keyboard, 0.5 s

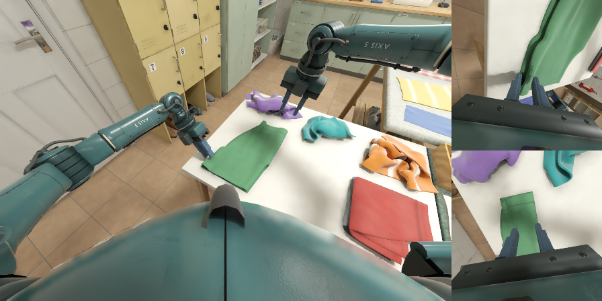R 214 346 453, -9 100 5, 85 10 -52, 35. L -65 480 365, 49 82 -30, 70 -57 -42, 22. Base. Head 0 52. Camera 1333, 0 78 62, 100 0 0

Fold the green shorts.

L> d7 r24 s1 i5 q6 j9 z59
